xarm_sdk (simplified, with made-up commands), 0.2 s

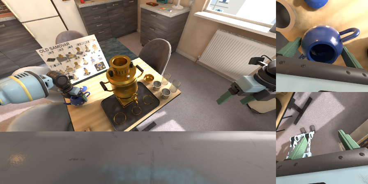R 331 -383 1053, 0 -1 -100, 0 -100 1, 88. L 488 428 813, 0 0 -100, -16 -99 -1, 110. Base. Head 0 54. Camera 145 0 1377, 58 0 -81, 0 -100 0
right.set_servo_cartesian([330.9, -383.2, 1052.8, 179.7, 0.1, -0.1])
right.set_gripper_position(680)
left.set_servo_cartesian([488.3, 427.9, 813.1, -179.7, -0.2, -9.3])
left.set_gripper_position(850)
base.move(0.0, 0.0, 0.0)
head.move(-0.1, 54.4)

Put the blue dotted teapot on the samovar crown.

right.set_servo_cartesian([330.7, -383.3, 1052.9, 179.7, 0.1, -0.1])
left.set_servo_cartesian([488.2, 428.0, 813.2, -179.7, -0.2, -8.8])
left.set_gripper_position(541)
base.move(0.1, 0.0, 0.0)
